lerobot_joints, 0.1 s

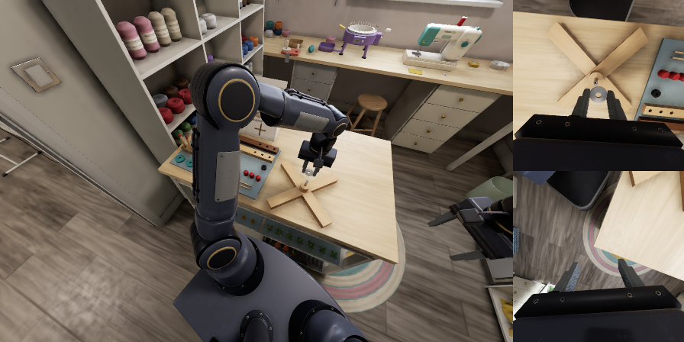R joints -17 8 -15 99 -19 74 57, 406 -260 232, 0 0 -100, 75 66 0, 70. L joints -22 28 -5 96 -19 63 42, 455 116 155, -1 0 -100, -24 97 0, 30. Torso joints 469. Base. Head 37 54. Camera 31 44 673, 47 36 -81, 61 -80 0
{"right_j1.pos": -17.3, "right_j2.pos": 8.1, "right_j3.pos": -14.5, "right_j4.pos": 99.4, "right_j5.pos": -18.6, "right_j6.pos": 74.3, "right_j7.pos": 56.8, "right_grip.pos": 63, "left_j1.pos": -22.3, "left_j2.pos": 28.3, "left_j3.pos": -4.8, "left_j4.pos": 96.5, "left_j5.pos": -18.6, "left_j6.pos": 63.2, "left_j7.pos": 41.5, "left_grip.pos": 27, "t1.pos": 468.8, "forward.pos": 0.0, "left.pos": 0.0, "turn_left.pos": 0.0, "pan.pos": 37.3, "tilt.pos": 53.6}

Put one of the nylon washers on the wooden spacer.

{"right_j1.pos": -17.3, "right_j2.pos": 8.1, "right_j3.pos": -14.5, "right_j4.pos": 99.4, "right_j5.pos": -18.5, "right_j6.pos": 74.3, "right_j7.pos": 56.7, "right_grip.pos": 63, "left_j1.pos": -22.7, "left_j2.pos": 28.8, "left_j3.pos": -4.6, "left_j4.pos": 95.8, "left_j5.pos": -18.5, "left_j6.pos": 63.3, "left_j7.pos": 42.0, "left_grip.pos": 0, "t1.pos": 468.8, "forward.pos": 0.1, "left.pos": -0.2, "turn_left.pos": 0.0, "pan.pos": 37.3, "tilt.pos": 53.6}
